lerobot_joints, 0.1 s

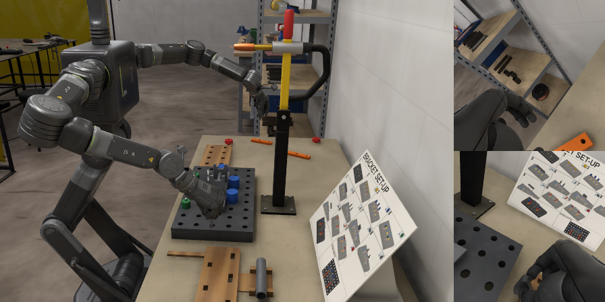R joints 72 85 -100 107 65 -25 40, 412 -398 68, 0 22 -98, 100 -1 0, 0, tips 15 37 124, 16 57 126, 6 44 64, -10 41 57, -22 41 51. L joints 88 48 -110 69 57 -73 101, 572 469 104, 0 2 -100, -38 -92 -2, 36, tips 15 -21 124, 24 -72 126, 6 -72 125, -10 -40 66, -21 -39 60. Torso joints 374. Base. Camera 519 -1345 670, -6 92 -39, 100 7 0
{"right_j1.pos": 71.7, "right_j2.pos": 85.2, "right_j3.pos": -100.5, "right_j4.pos": 107.2, "right_j5.pos": 65.3, "right_j6.pos": -25.1, "right_j7.pos": 40.0, "right_grip.pos": 0, "right_thumb_x.pos": 14.7, "right_thumb_y.pos": 37.2, "right_thumb_z.pos": 124.3, "right_index_x.pos": 16.3, "right_index_y.pos": 56.7, "right_index_z.pos": 125.7, "right_middle_x.pos": 6.3, "right_middle_y.pos": 44.0, "right_middle_z.pos": 63.5, "right_ring_x.pos": -9.7, "right_ring_y.pos": 40.9, "right_ring_z.pos": 56.9, "right_little_x.pos": -21.6, "right_little_y.pos": 41.3, "right_little_z.pos": 51.4, "left_j1.pos": 88.4, "left_j2.pos": 48.0, "left_j3.pos": -110.4, "left_j4.pos": 69.1, "left_j5.pos": 56.6, "left_j6.pos": -72.6, "left_j7.pos": 101.1, "left_grip.pos": 37, "left_thumb_x.pos": 15.2, "left_thumb_y.pos": -21.4, "left_thumb_z.pos": 124.5, "left_index_x.pos": 23.7, "left_index_y.pos": -72.2, "left_index_z.pos": 125.6, "left_middle_x.pos": 6.4, "left_middle_y.pos": -72.3, "left_middle_z.pos": 125.5, "left_ring_x.pos": -9.8, "left_ring_y.pos": -40.4, "left_ring_z.pos": 65.9, "left_little_x.pos": -21.2, "left_little_y.pos": -39.0, "left_little_z.pos": 59.6, "t1.pos": 373.9, "forward.pos": 0.0, "left.pos": 0.0, "turn_left.pos": 0.0}

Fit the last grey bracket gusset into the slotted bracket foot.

{"right_j1.pos": 69.8, "right_j2.pos": 80.2, "right_j3.pos": -97.1, "right_j4.pos": 116.8, "right_j5.pos": 46.4, "right_j6.pos": -34.6, "right_j7.pos": 63.2, "right_grip.pos": 0, "right_thumb_x.pos": 17.0, "right_thumb_y.pos": 51.3, "right_thumb_z.pos": 119.3, "right_index_x.pos": 18.9, "right_index_y.pos": 42.5, "right_index_z.pos": 120.6, "right_middle_x.pos": 6.3, "right_middle_y.pos": 44.8, "right_middle_z.pos": 62.8, "right_ring_x.pos": -10.6, "right_ring_y.pos": 41.7, "right_ring_z.pos": 56.3, "right_little_x.pos": -21.3, "right_little_y.pos": 41.3, "right_little_z.pos": 51.2, "left_j1.pos": 88.4, "left_j2.pos": 48.0, "left_j3.pos": -110.4, "left_j4.pos": 69.1, "left_j5.pos": 56.6, "left_j6.pos": -72.6, "left_j7.pos": 101.1, "left_grip.pos": 37, "left_thumb_x.pos": 14.8, "left_thumb_y.pos": -21.2, "left_thumb_z.pos": 125.0, "left_index_x.pos": 23.9, "left_index_y.pos": -72.2, "left_index_z.pos": 125.8, "left_middle_x.pos": 6.4, "left_middle_y.pos": -72.4, "left_middle_z.pos": 125.5, "left_ring_x.pos": -9.9, "left_ring_y.pos": -40.4, "left_ring_z.pos": 66.0, "left_little_x.pos": -20.9, "left_little_y.pos": -39.0, "left_little_z.pos": 59.7, "t1.pos": 373.9, "forward.pos": 0.0, "left.pos": 0.0, "turn_left.pos": 0.0}
